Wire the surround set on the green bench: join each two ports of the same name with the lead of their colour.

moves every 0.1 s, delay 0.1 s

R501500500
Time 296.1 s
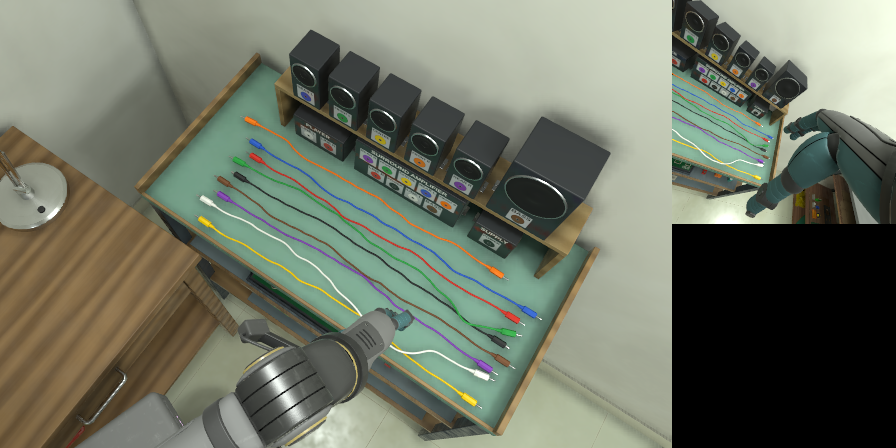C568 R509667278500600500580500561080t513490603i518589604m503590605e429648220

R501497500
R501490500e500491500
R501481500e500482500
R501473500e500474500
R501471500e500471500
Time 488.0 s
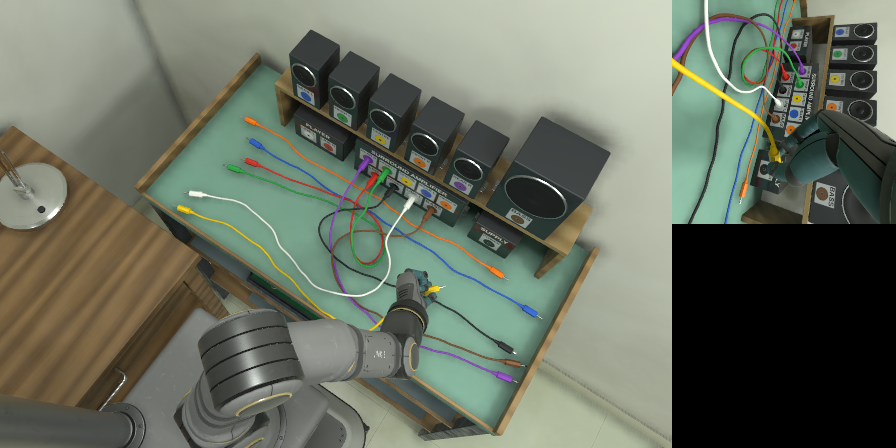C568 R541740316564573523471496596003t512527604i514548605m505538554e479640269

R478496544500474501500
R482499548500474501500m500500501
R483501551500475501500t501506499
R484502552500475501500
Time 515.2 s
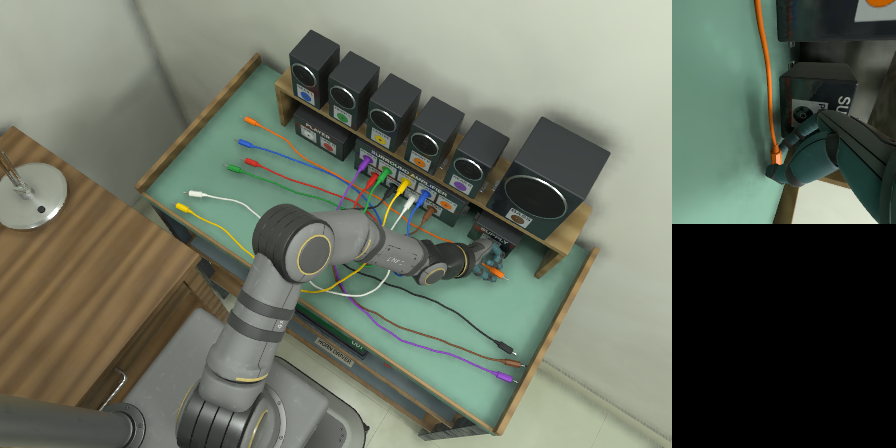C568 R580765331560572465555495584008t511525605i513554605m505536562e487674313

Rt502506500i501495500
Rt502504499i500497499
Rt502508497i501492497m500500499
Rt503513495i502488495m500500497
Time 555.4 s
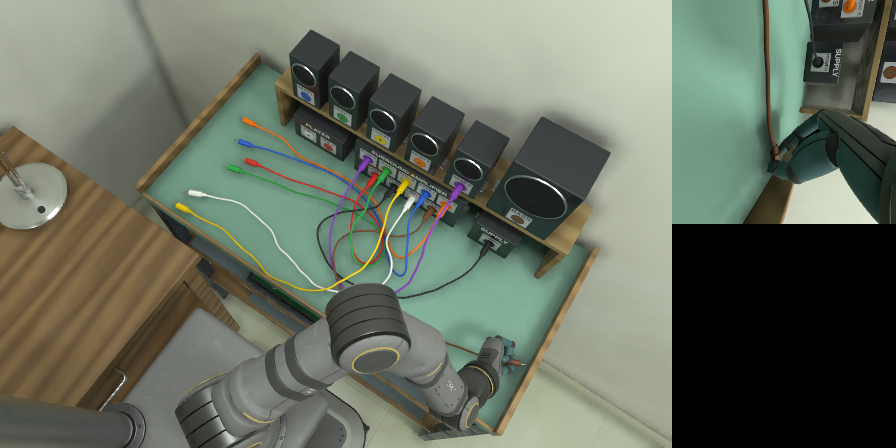C568 R582765287569572490520495598001t511529604i513550605m505537561e510664282

Ri501495499m500500497
R498497500500498500500
R496492501500496500500
R493483502500491501500m500500497
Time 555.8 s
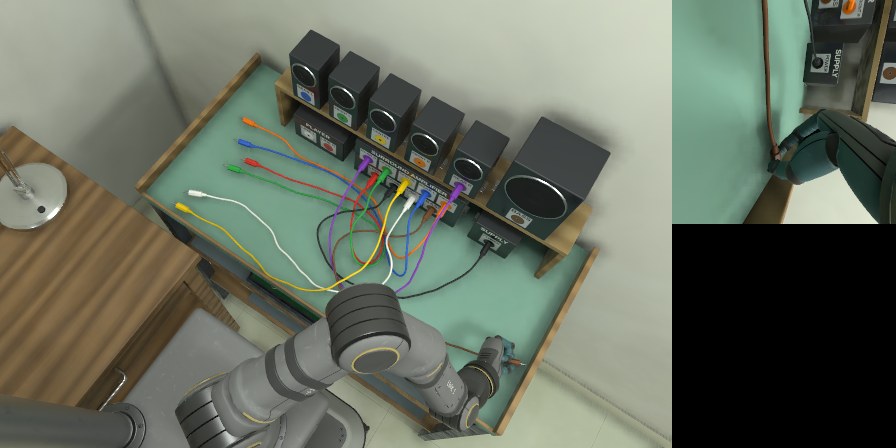C568 R582764287569572491519495598002t512530604i513551605m505537557e510664282

R490474505499486501500
R489465509499481501500
R489458513499478501500
R490454515500476502500i501493498
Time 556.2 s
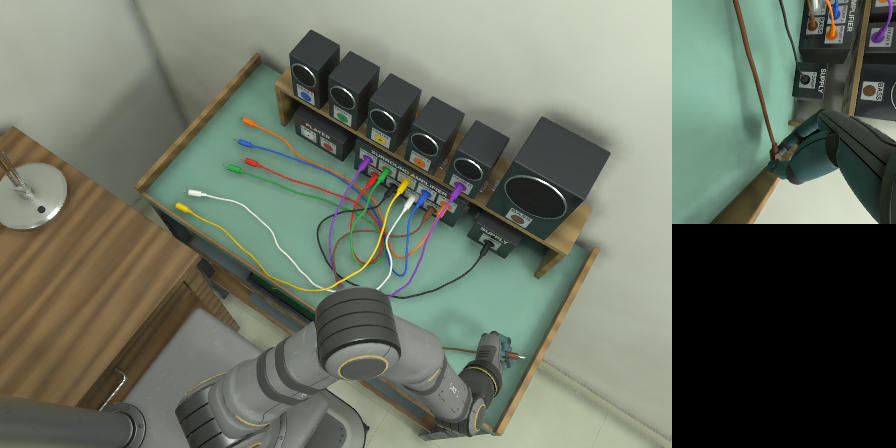C568 R579756289569572501503496600002t512530604i513551605m505537555e506659280

R491453516500475502500t501507498i501492497m500500499e482481492
R491452517499474502500t501509498i501491497
R491453518499474502500t501510497i501490496m500500498
R492454519499474502500t501512496i502489496
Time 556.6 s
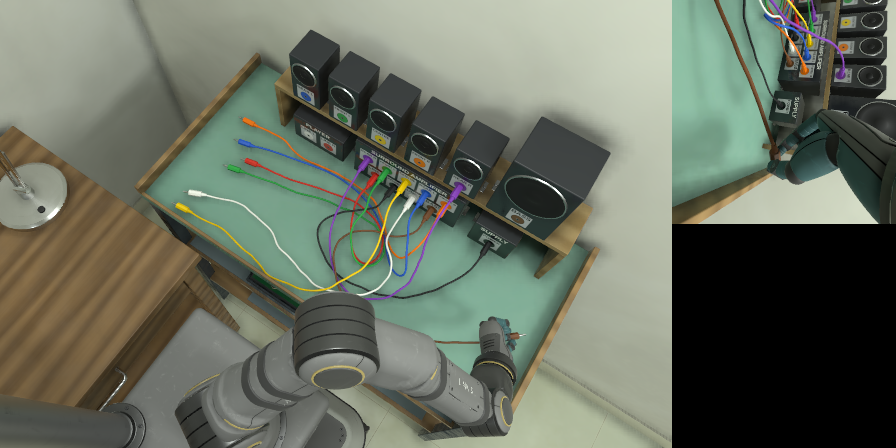C568 R576741295565573519476496597002t512529604i513550605m505537554e500652276

R492456521499474502500t501513495i502488495
R492459523499474502500
R493462526499474502500t501509497i501492497
R493467531499474502500t501505499i501495499
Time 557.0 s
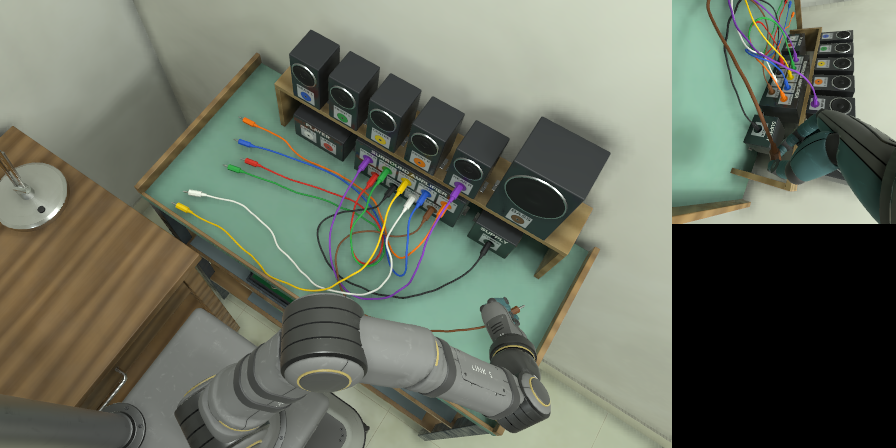C568 R573727303556575535450496587001t512530604i513550605m505537553e497649275

R494472536499474502500m500500501
R495479541500474502500
R497485545500475502500
R500493547500478502500
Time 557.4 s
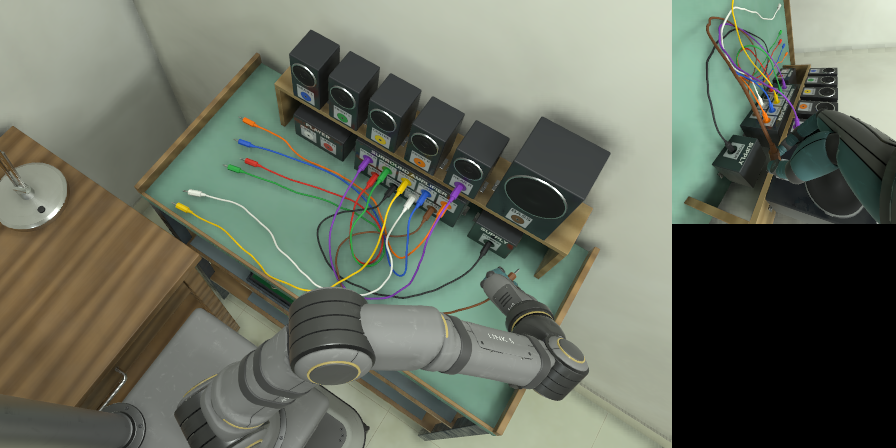C568 R571719314542576549428496569002t512529605i513550605m505537554e499651277

R504501545500481501500t501507498i501494498m500500501
R508510539500488501500t501508497i501492497
R511516531t501509497i501491497m500500499
R512515524t501511496i501490496
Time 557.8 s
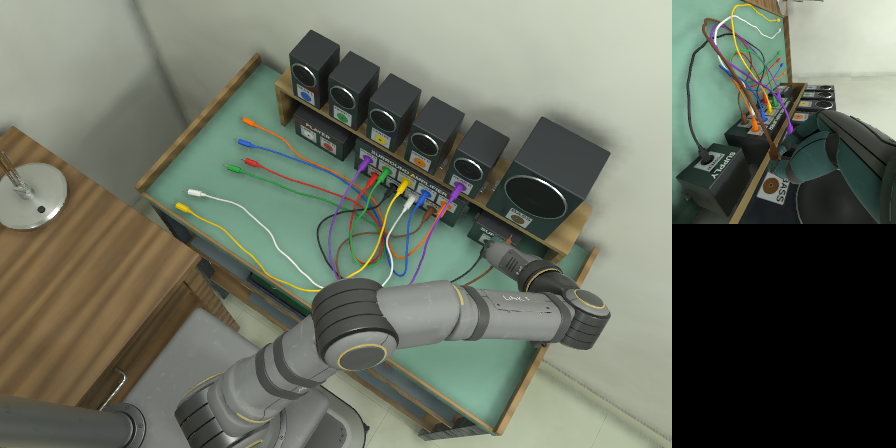C568 R572719328531577555416495554001t512530604i514550605m505537554e506659282

R511511518501499500500t500509497i501491497
R507505511t500505499i501495499
R504502506m500500501
hold
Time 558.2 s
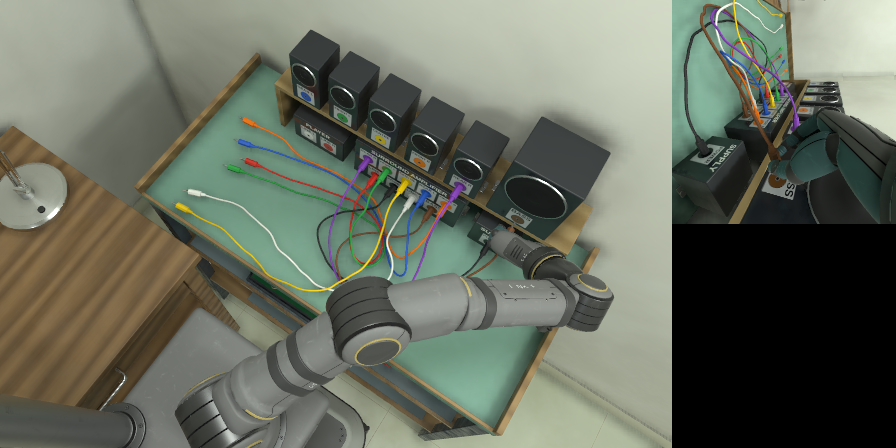C568 R575723334530577556415494552002t512530604i513550605m505537553e510666284

Ri501494498
hold
hold
R502501501
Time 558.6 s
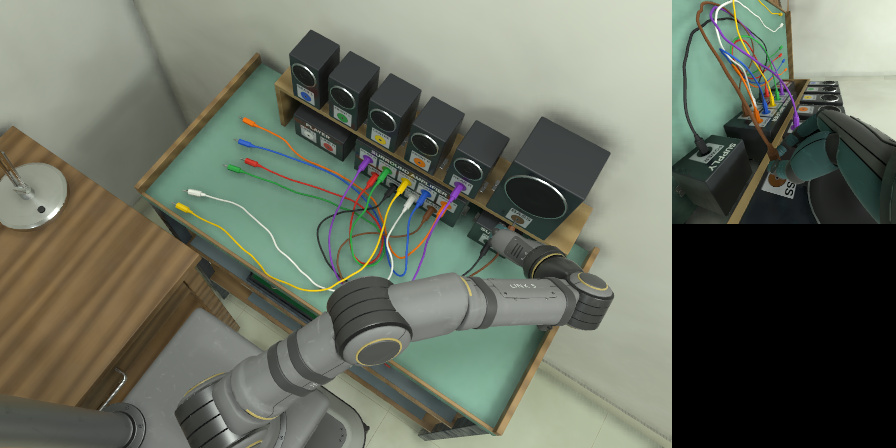C568 R575723334530577557415494553002t511529605i514550605m505537554e510666285

R503503502
R505504503
R505503504
R505502504
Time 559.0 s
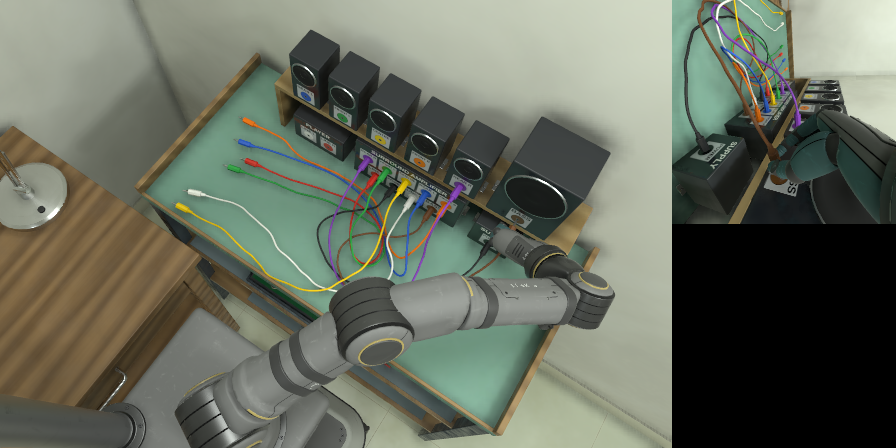C568 R576724335530577557415494553002t511529605i514550605m505537554e511667285

R504501504
hold
R501500502
Rt501507498m500500501
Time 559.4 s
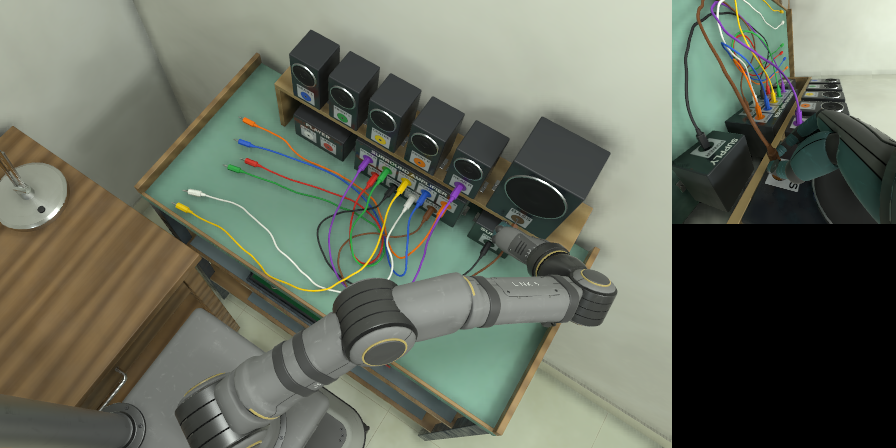C568 R577724336530577557415494552002t512529605i514550605m505537554e512669285

Rt501508498i501493498
Rt501510497i501492497m500500499
Rt501511496i501490496
R501499501499501500500t501512496i501488496
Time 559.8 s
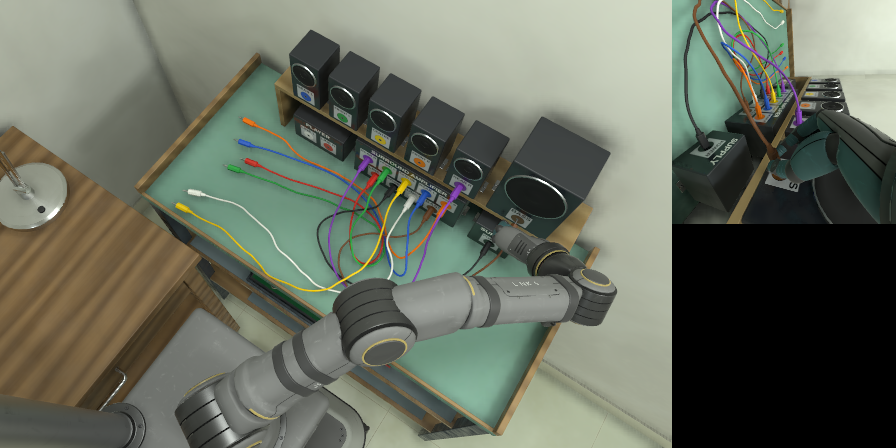C568 R577724336530577557415494553001t512530605i514550605m505537554e512669285

R500498502497502501500t501513495
R500497503496505502500i502488496m500501499
R499496504494506504500
R500496505494507504500
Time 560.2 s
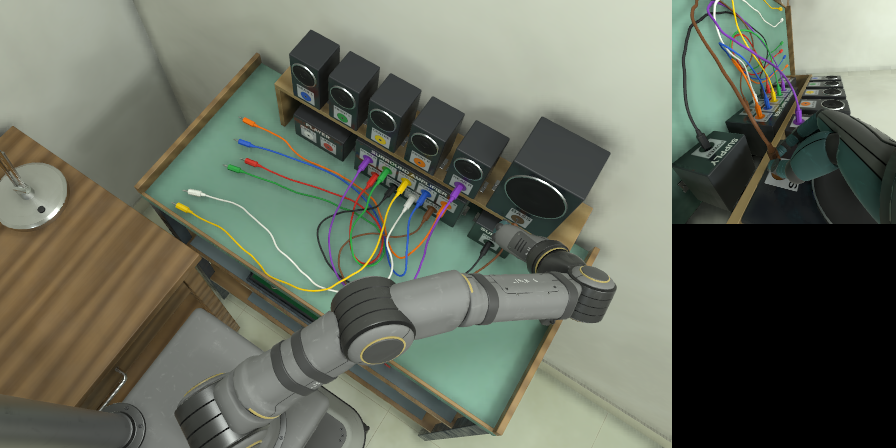C568 R577724336530579553417495555001t512530604i513550605m505538553e512669285

R501497505
R503498506
R504499507499501501500
R504500507
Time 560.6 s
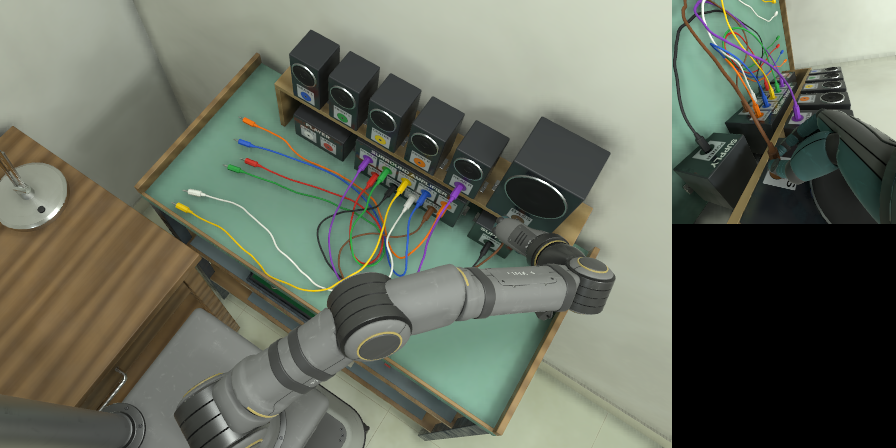C568 R577723337531582548420495560001t512530604i513550605m505538552e511668286

hold
R503500505
hold
hold
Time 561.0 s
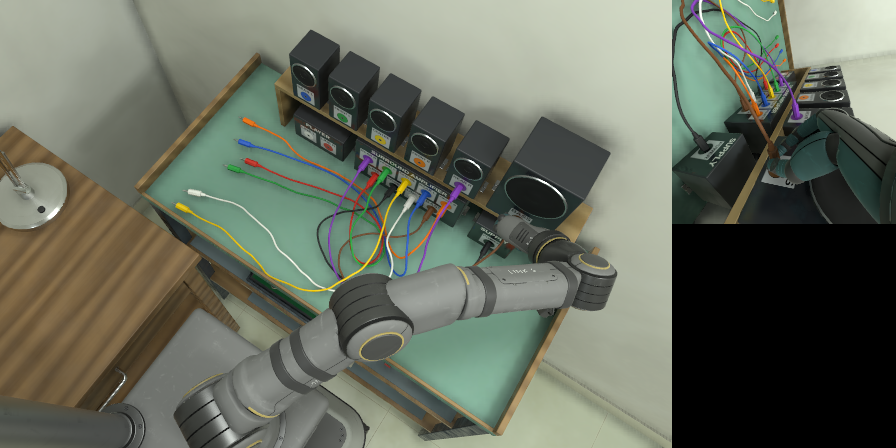C568 R577723338530583548420495560001t514531604i513550605m505538552e511669287

Rt498511496i502487495
hold
R503501503t498514495i502484494
R504502504500498500500t500521491i504479490
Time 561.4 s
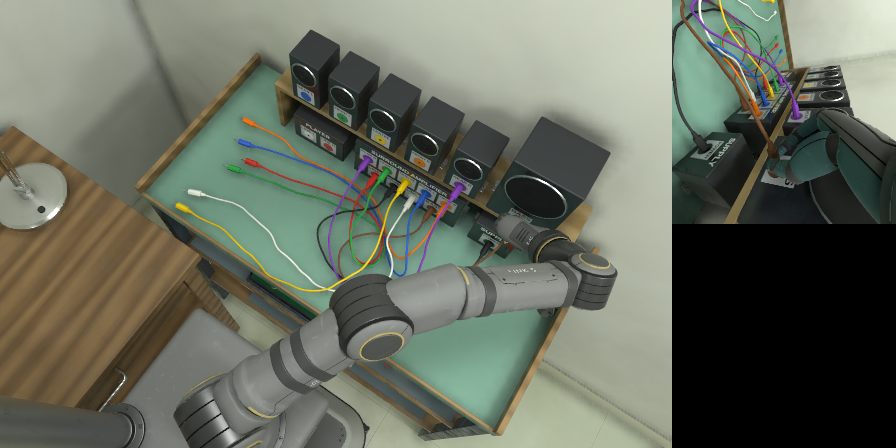C568 R577723338530583548420494560001t514530604i513549605m505538552e511669287

R506503504500496500500t499522490i504478489
R508503505500494499500
R508503506500494499500
R508502507500494499500
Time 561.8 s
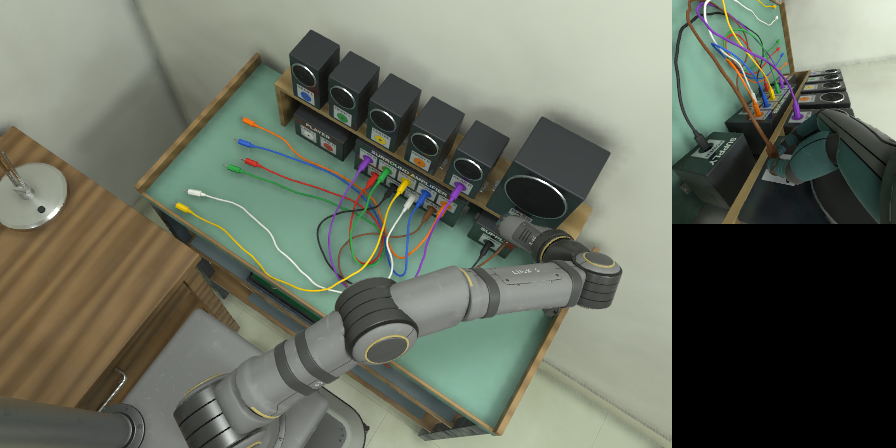C568 R578723338528583549417495556000t514531604i515549605m505538552e513672286

R507502507500495500500
R507502507500495500500
R507501507
R506501507501498500500t501521491
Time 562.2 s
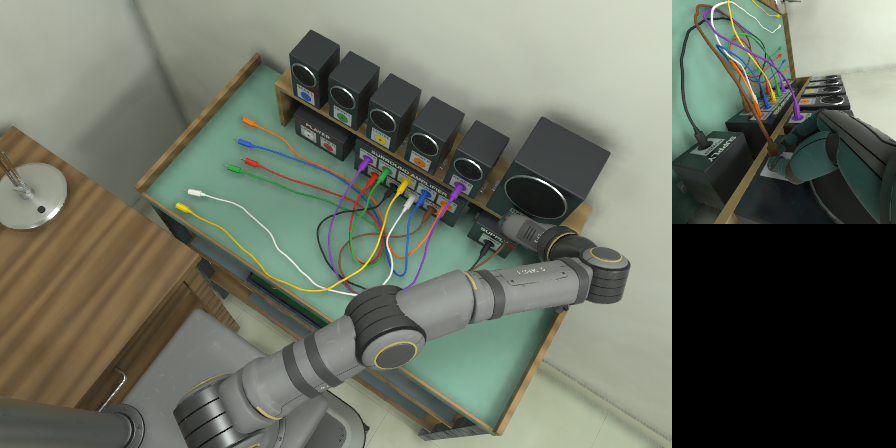C568 R579723339525583550414495551000t514533603i515551605m505538552e517678286

R506502507
hold
hold
hold
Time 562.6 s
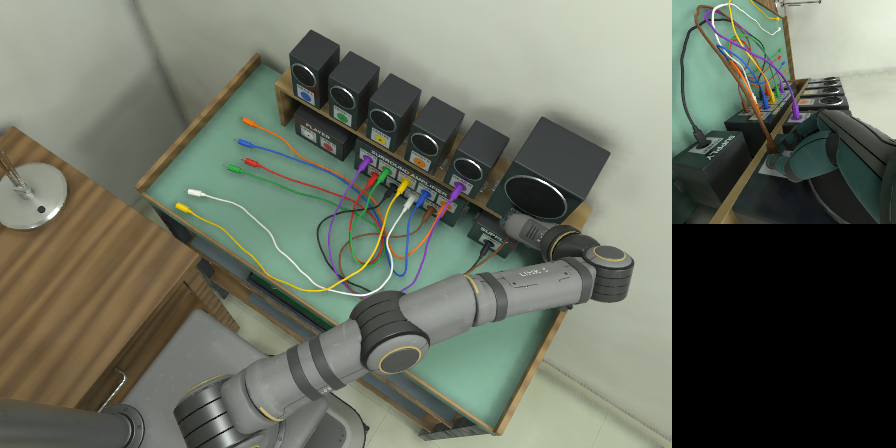C568 R580722339524583551413494550000t517534603i515552605m505538552e518681285

hold
R502502503
R501502501
R500501500
R499500498
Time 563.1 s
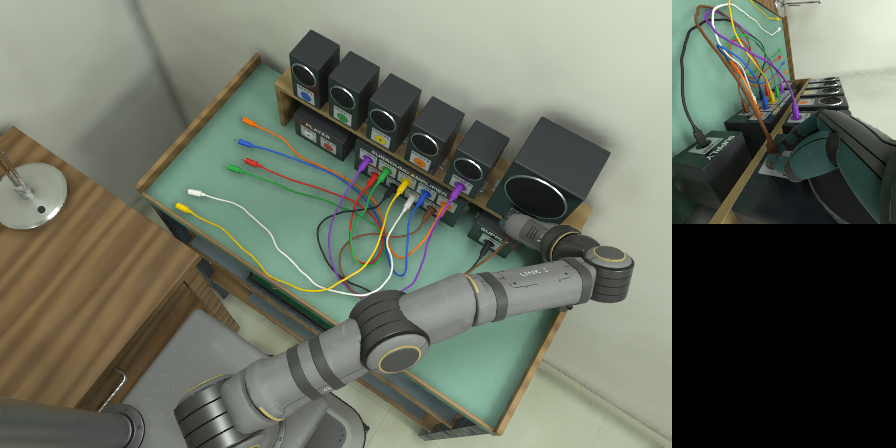C568 R580722339524583551413494550000t517534603i515552605m505538552e518680285

R499500499
hold
hold
Rt500517492i502479491
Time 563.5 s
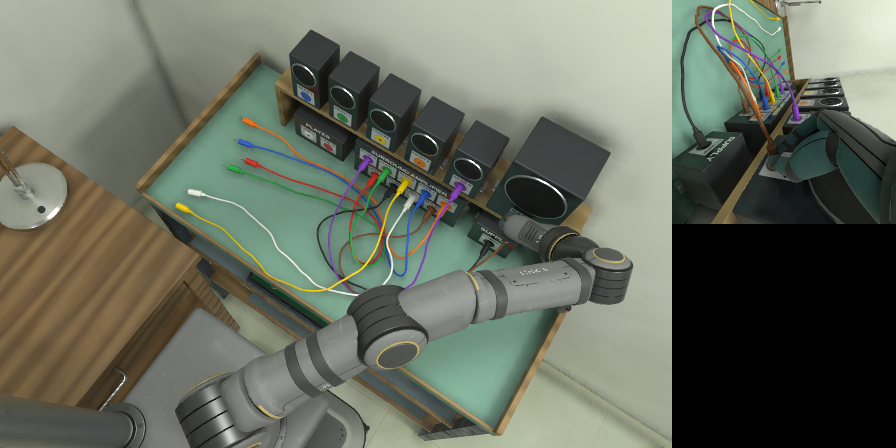C568 R579722339524582551414494550000t516534603i514551605m505538552e517677285

Rt500510496i501486495
Rt500508497i500489496
Rt500510496i499486495
Rt499508497i500488496
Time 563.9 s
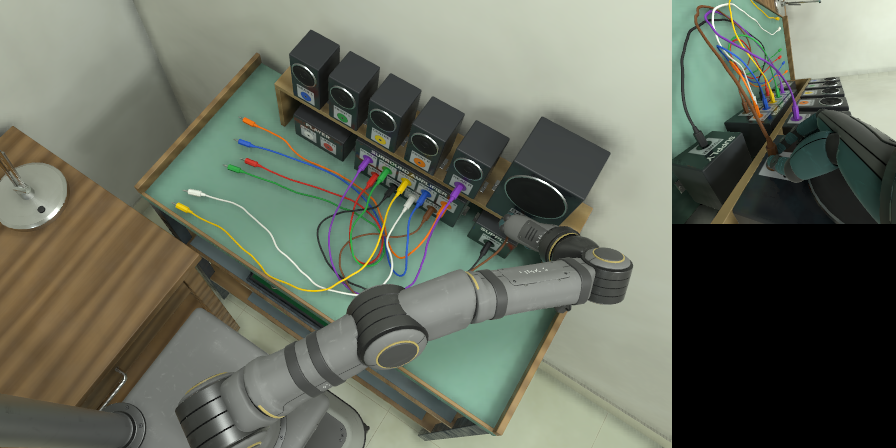C568 R579722339524582551414494550000t516533603i514552605m505538552e517677285

Rt500508497i501489497
Rt500504499i501495499
Rt501500500i501500500
R501500502500502500500t500499500i500501500
R500500502500505500500t500498500i500501500
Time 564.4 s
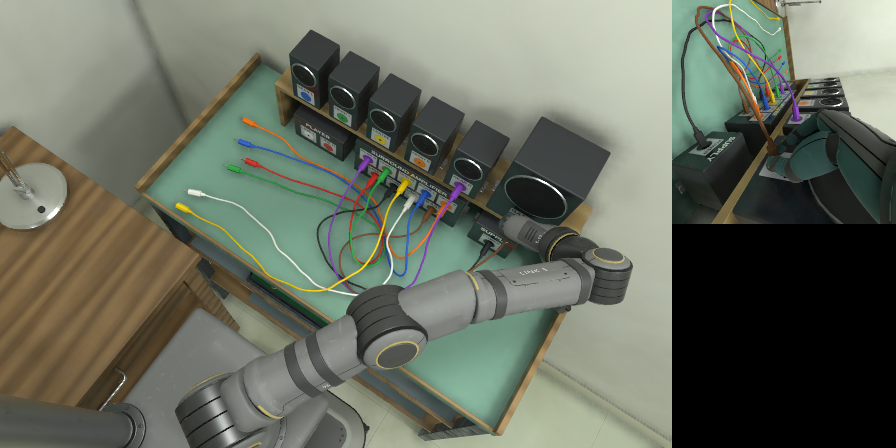C568 R579722339524582551414494550001t516532604i514553606m505538552e517677285

R499497500500507500500t500498500i500502500
R497494498500507500500t500496500i501503500
R494487492499508501500t499492500i500505499m500499504
R489481484499509504500t498492500i499503499m500498506
